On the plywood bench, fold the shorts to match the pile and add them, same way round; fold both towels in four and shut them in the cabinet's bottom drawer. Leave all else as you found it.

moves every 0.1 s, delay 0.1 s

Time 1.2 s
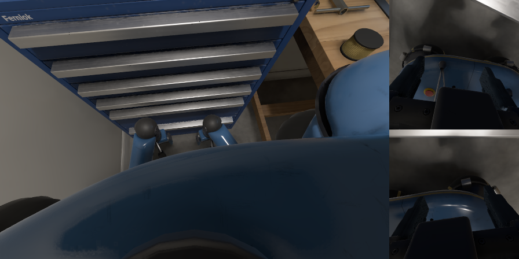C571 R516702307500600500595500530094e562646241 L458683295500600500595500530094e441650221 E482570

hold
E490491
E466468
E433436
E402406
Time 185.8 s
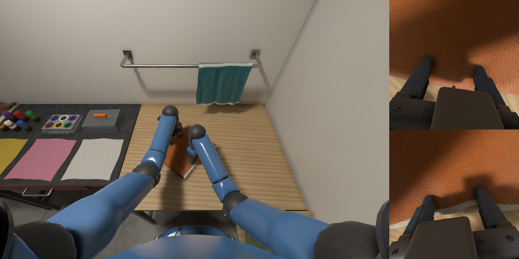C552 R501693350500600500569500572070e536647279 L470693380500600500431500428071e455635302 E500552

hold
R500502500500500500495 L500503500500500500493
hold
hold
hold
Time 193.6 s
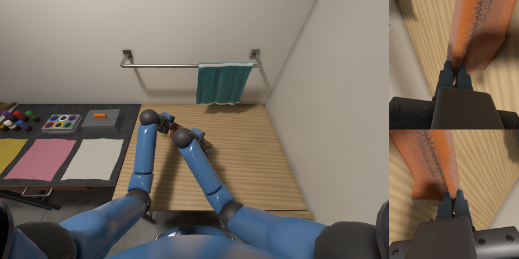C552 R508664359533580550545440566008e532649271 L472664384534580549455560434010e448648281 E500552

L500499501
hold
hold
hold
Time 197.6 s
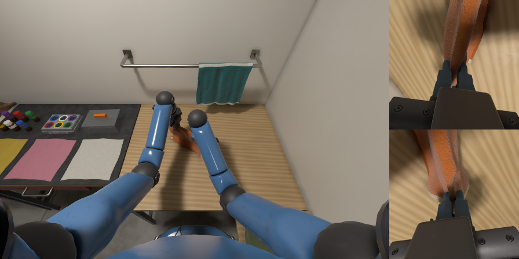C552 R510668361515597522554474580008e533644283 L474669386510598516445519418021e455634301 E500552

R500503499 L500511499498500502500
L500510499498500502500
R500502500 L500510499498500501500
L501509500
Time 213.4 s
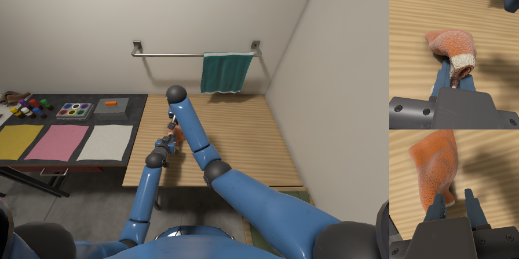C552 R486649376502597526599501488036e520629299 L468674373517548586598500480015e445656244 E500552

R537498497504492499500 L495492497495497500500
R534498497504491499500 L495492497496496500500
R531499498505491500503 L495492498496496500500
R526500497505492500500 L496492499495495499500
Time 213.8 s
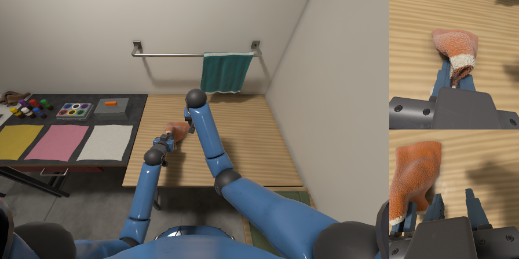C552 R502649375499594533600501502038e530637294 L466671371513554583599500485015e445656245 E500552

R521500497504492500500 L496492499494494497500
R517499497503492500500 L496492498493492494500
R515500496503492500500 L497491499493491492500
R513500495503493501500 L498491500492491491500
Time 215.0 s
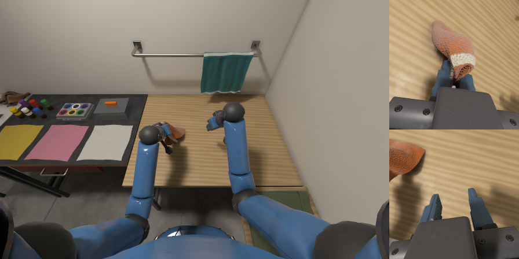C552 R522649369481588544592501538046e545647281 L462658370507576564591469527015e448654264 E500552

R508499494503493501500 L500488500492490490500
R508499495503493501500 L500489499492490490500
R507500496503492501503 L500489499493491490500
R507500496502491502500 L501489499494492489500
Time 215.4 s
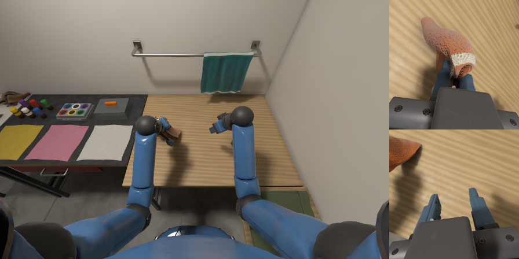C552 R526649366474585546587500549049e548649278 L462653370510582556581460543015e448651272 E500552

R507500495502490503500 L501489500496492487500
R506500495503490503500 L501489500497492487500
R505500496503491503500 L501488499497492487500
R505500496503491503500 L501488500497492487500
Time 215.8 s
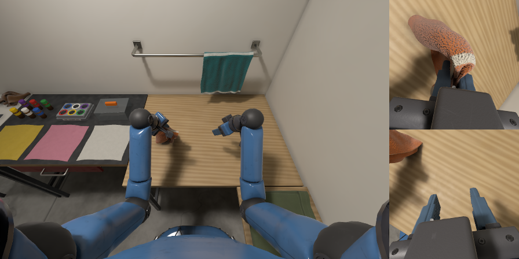C552 R529649364464582544579501561052e552650275 L463649370519583552567451555015e447650277 E500552

R506500496503490503504 L502488500496492487500
R505500496502490503500 L502488500496492486500
R505500496502491502505 L502488500497492486500
R505499497503491502500 L501489500497492487500
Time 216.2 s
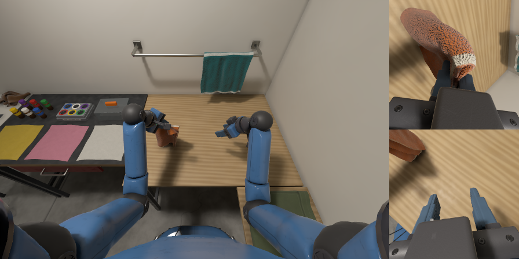C552 R531649363454578542569502573052e554650274 L464643370529581550549442565014e445648280 E500552

R504499496503490503500 L501488500497492487500
R504500496503490503500 L502488500497492487500
R504500496502490503503 L502488500496492487500
R503500497502491503500 L501489500497493488500
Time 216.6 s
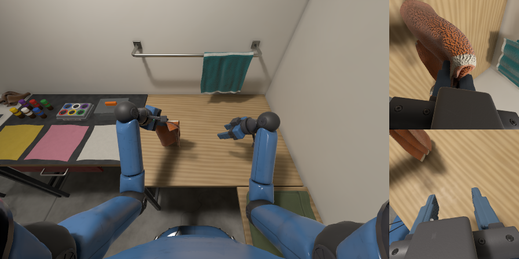C552 R533649361445574538557501582057e557650274 L464638370539577550529438573014e444648282 E500552

R502500498502493503500 L501490500498494489500
R501499498502495502500 L501492500498495492500
R501499498501496501500 L500495500498496495500
L500497499499498497500
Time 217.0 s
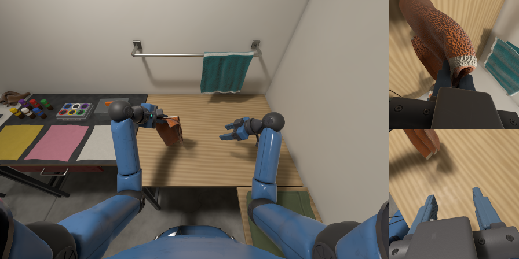C552 R534649360438571533547500588060e558650274 L465634370546573551512438578014e442647283 E500552

hold
L500500500
hold
hold
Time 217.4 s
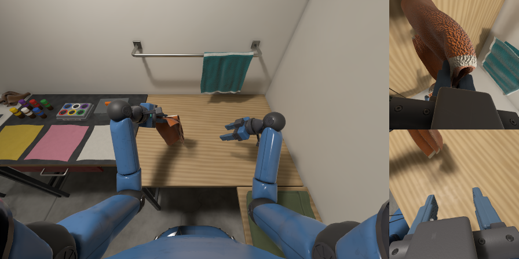C552 R534649360437571532546501589060e559650275 L465634370547572551510438578014e442647283 E500552

hold
hold
L500499500500499499500
hold
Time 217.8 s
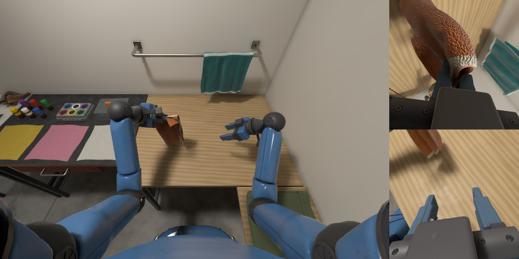C552 R534649360437571532546501589060e559650275 L465634370547572551510438578014e442647283 E500552

hold
hold
hold
B499501503
B498503509
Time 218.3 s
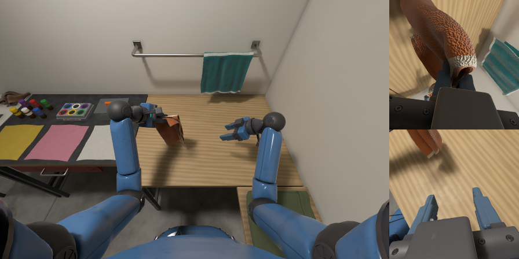C552 R534649360437571532546501589060e559650275 L465634370547572551509438578014e442647283 E500552

B496505517
B494507525
B492509532
B490511539
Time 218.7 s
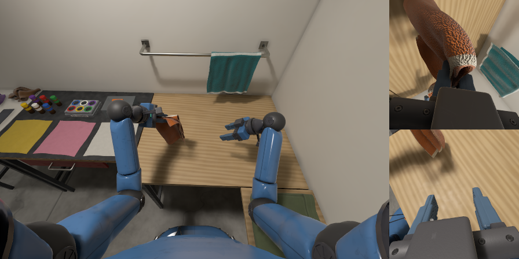C552 R534649360437571532546501589060e558650274 L465634370547572551509439578014e441647282 E500552

B488512545
B486514551
B485515557
B484517563
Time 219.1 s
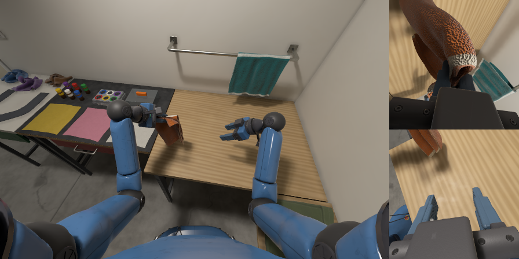C552 R534649360437571532546501589060e558650274 L465634370547572551509439578014e441647282 E500552

B483518567
B481519571
B480520574
L500499498 B480521577
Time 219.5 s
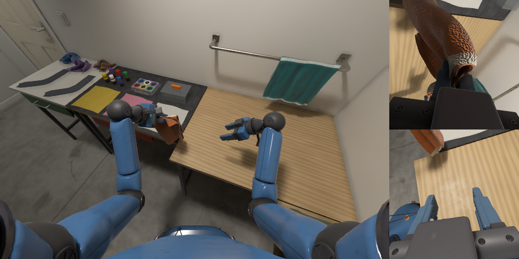C552 R534649360437571532546501589060e559650274 L465634370547572551509439578014e442647282 E500552

B479521579
B478521581
B478521581
R500499499501500500500 B479521581
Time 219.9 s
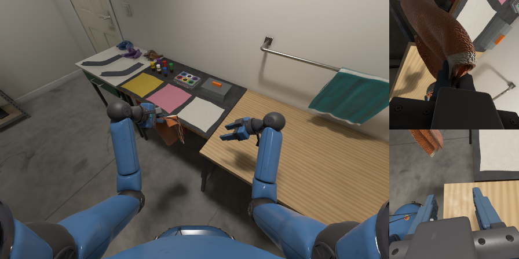C552 R534649360437571532546501589060e559650274 L465634370547572551509439578014e442647282 E500552

B479521580
B479521578
B480520575
B481519573
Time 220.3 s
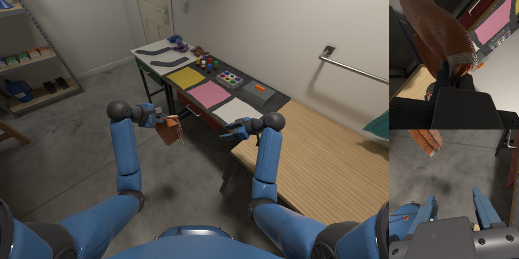C552 R534649360437571532546500589060e559650274 L465634370547572551509438578014e442647282 E500552

B482518570
B483518565
B485516559
B486515554
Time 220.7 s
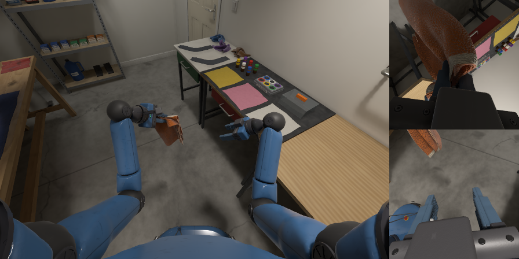C552 R534649360437571532546500589060e559650275 L465634370548572551509438578014e442647282 E500552

B488513549
B489512543
B491510536
B493508528
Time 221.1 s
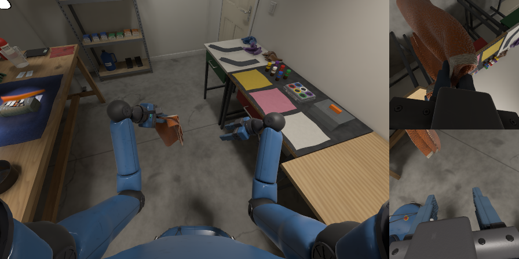C552 R534649360437571532546500589060e559650275 L465634370548572551509438578014e442647283 E500552

B495506520
B497504513
B499501507
R501500500 B500500504
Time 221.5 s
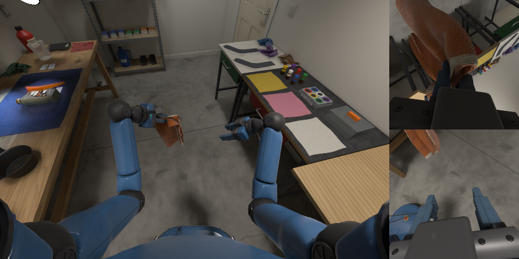C552 R534649360437571532546500589060e559650275 L465634370548572551509438578014e442647283 E500552

B500502506
B499504512
B499505519
B498506525
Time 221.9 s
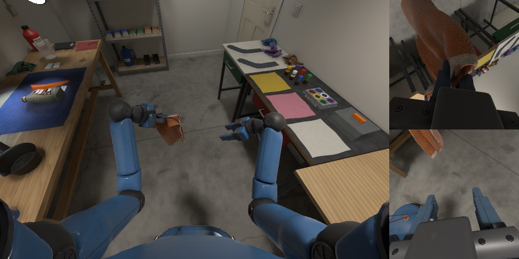C552 R534649360437570532546500589060e558650274 L465634370547572551510439578014e441647282 E500552

B498507530
B498508536
B499509541
B498511545
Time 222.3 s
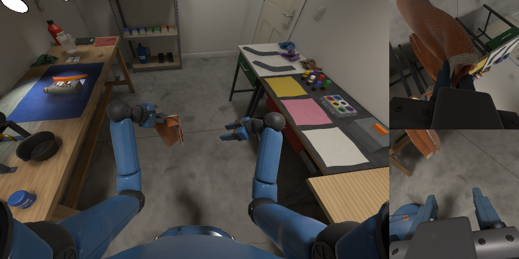C552 R534649360437570532546500589060e559650275 L465634370547572551509438578014e442647283 E500552

B497512550
B497513555
B497514560
B497515563
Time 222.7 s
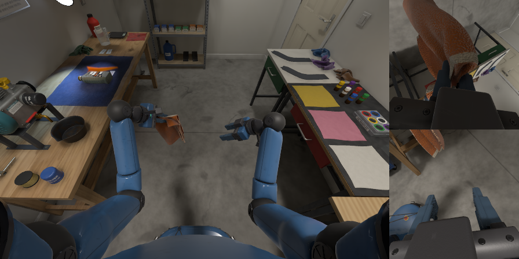C552 R534649360437570532546500589060e559650274 L465634370547572551509438578014e442647282 E500552

B496515567
B496516570
B496517573
B496518575
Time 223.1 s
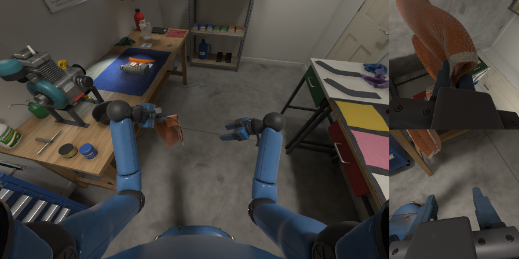C552 R534649360437571532546500589060e558650274 L465634370547572551509439578014e441647282 E500552

B496518578
B495519580
B495519581
B495519582
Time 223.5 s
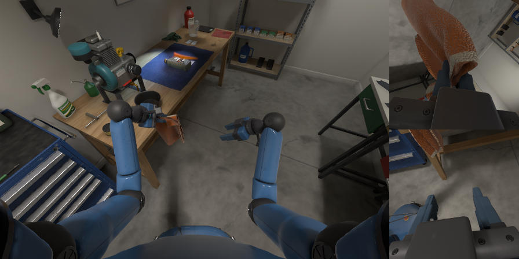C552 R534649360437571532546500589060e559650274 L465634370547572551509439578014e442647282 E500552

B495519583
B495519583
B496519582
B496519582
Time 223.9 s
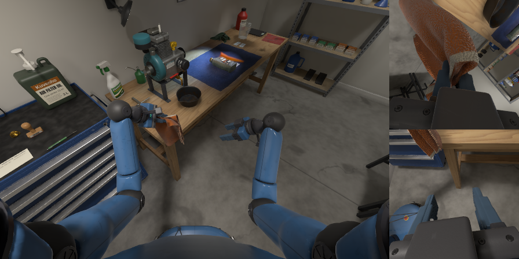C552 R534649360437571532546500589060e559650274 L465634370547572551509438578014e442647282 E500552

B495519581
B495519580
B496518578
B496517575
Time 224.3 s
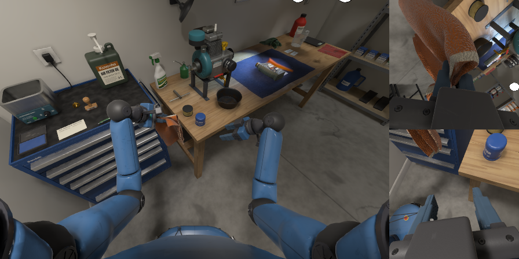C552 R534649360437571532546500589060e559650274 L465634370547572551509439578014e442647282 E500552

B496517573
B496517570
B496516567
B496514562
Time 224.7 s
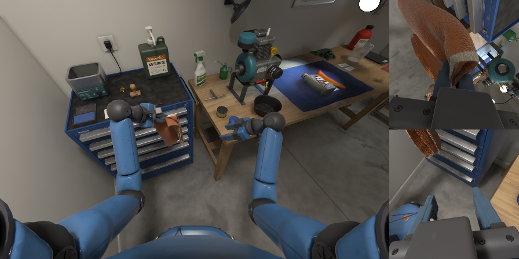C552 R534649360437571532546500589060e559650274 L465634370547572551509438578014e442647282 E500552

B497513558
B498513555
B498512550
B498510545
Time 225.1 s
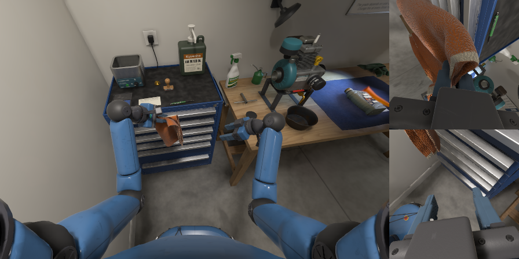C552 R534649360437571532546500589060e559650275 L465634370547572551509438578014e442647283 E500552

B498509540
B498509535
B498507530
B499505524
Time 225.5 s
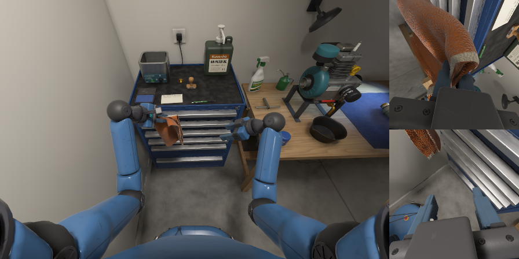C552 R534649360437571532546500589060e559650274 L465634370547572551509438578014e442647282 E500552

B500504519
B500503513
B500502507
hold
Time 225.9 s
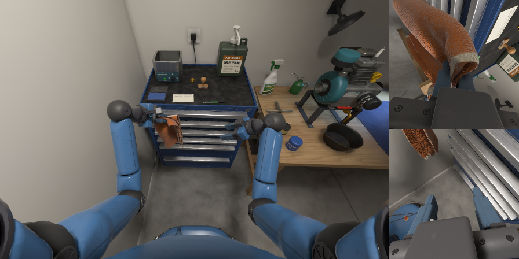C552 R534649360437571532546500589060e559650275 L465634370547572551509438578014e442647282 E500552

hold
hold
hold
hold
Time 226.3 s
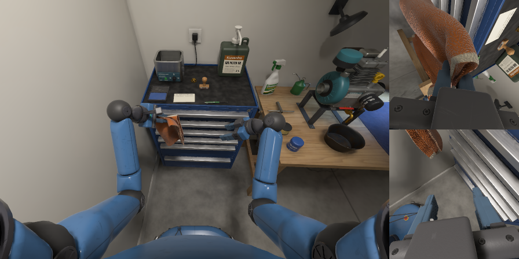C552 R534649360437571532546500589060e559650275 L465634370547572551509438578014e442647283 E500552

E500504
E500510
E500514
hold
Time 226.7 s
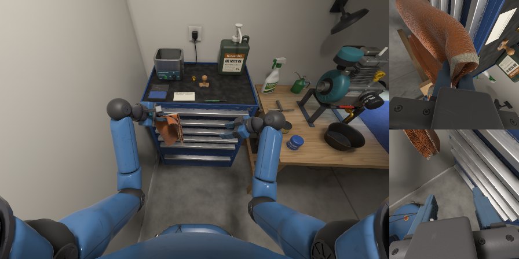C553 R534648360437571532546500589060e559650275 L465633370547572551509438578014e442647283 E500553

hold
hold
hold
hold
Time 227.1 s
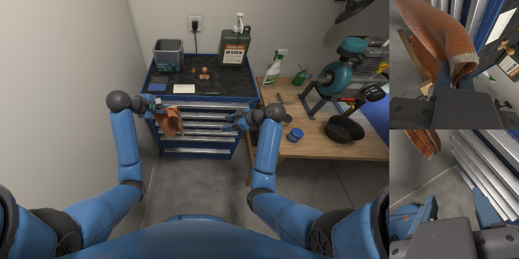C555 R534648361437570532546500589060e559649275 L465633370547572551509438578014e442646283 E500555

hold
hold
hold
hold
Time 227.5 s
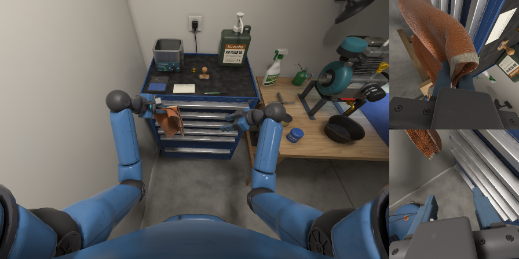C555 R534648361437571532546500589060e559649275 L465633370547572551509438578014e442646283 E500555

hold
hold
hold
hold
